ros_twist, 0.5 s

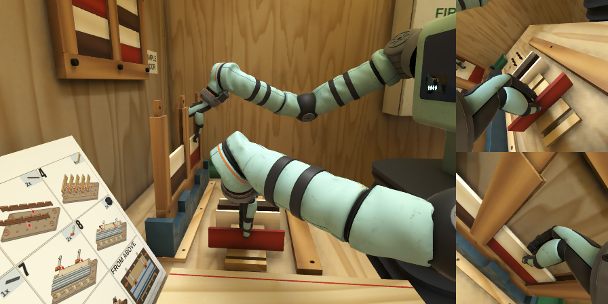R 631 -220 191, 1 0 -100, 100 4 1, 5, tips 12 32 105, 18 49 105, 5 49 105. L 462 62 56, 0 0 -100, 0 100 0, 4, tips 12 -32 105, 18 -48 106, 3 -48 105. Base. Camera 451 593 353, 9 -97 -24, -100 -9 -1

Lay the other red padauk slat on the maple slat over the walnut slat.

right_twist: {linear: {x: -0.001, y: 0.001, z: 0.007}, angular: {x: 0.00, y: 0.00, z: 0.00}}
right_gripper: {position: 0.013}
right_thumb: {thumb_x: 0.000, thumb_y: -0.012, thumb_z: 0.001}
right_index: {index_x: 0.000, index_y: 0.010, index_z: 0.000}
right_middle: {middle_x: 0.000, middle_y: 0.014, middle_z: 0.000}
left_twist: {linear: {x: 0.008, y: -0.017, z: 0.102}, angular: {x: -0.03, y: -0.06, z: 0.35}}
left_gripper: {position: 0.000}
left_thumb: {thumb_x: 0.000, thumb_y: 0.000, thumb_z: 0.000}
left_index: {index_x: 0.000, index_y: 0.000, index_z: 0.000}
left_middle: {middle_x: 0.000, middle_y: 0.000, middle_z: 0.000}
cmd_vel: {linear: {x: 0.000, y: 0.000}, angular: {z: 0.000}}
